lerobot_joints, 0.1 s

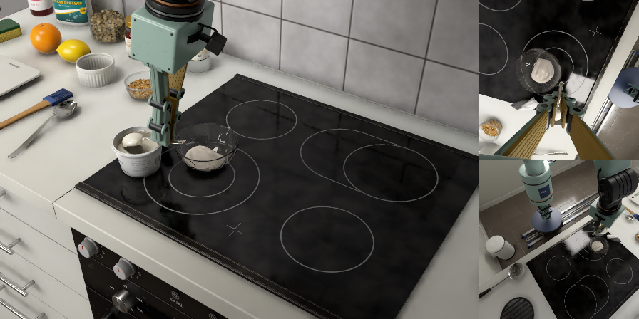R joints 5 41 95 13 47 66, 833 -13 1007, -4 17 -98, -99 -17 1, 7. Torso joints 164. Camera 201 -635 1606, 65 47 -60, 58 -81 -1
{"j1.pos": 5.0, "j2.pos": 41.3, "j3.pos": 95.3, "j4.pos": 13.2, "j5.pos": 47.1, "j6.pos": 65.9, "grip.pos": 4, "t1.pos": 164.4}

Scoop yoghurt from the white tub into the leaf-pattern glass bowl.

{"j1.pos": 9.3, "j2.pos": 42.4, "j3.pos": 92.7, "j4.pos": 23.1, "j5.pos": 53.8, "j6.pos": 55.6, "grip.pos": 0, "t1.pos": 164.4}
